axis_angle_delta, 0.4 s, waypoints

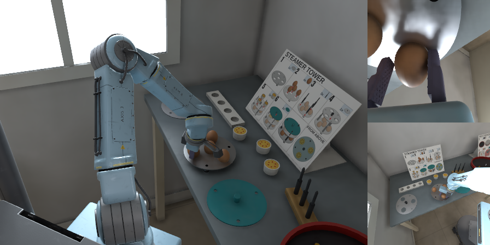R 474 -13 40, 15 14 -98, -99 -4 -16, 48. Base. Camera -368 -338 862, 73 31 -60, 41 -91 2

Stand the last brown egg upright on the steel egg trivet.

position: 0.1 -0.1 0.0; rotation: -0.17 -0.22 0.96 0.1; gripper: 5.2
base: 0.0 0.0 0.0
